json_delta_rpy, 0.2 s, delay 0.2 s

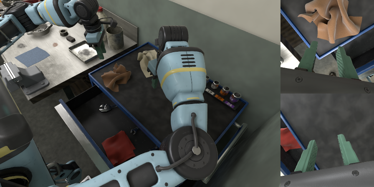R 544 -123 297, 2 11 -99, 97 -25 -1, 41. L 487 187 292, 8 -8 -99, -73 -68 0, 37. Base. Camera 188 -381 761, 44 45 -78, 73 -69 1

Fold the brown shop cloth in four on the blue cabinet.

{"right": {"position": {"x": -11.9, "y": 34.5, "z": -9.2}, "rotation": {"roll": 0.4, "pitch": -0.5, "yaw": 4.0}}, "left": {"position": {"x": 1.8, "y": 4.1, "z": -13.2}, "rotation": {"roll": 0.1, "pitch": -0.5, "yaw": -6.7}, "grip": 0.31}}
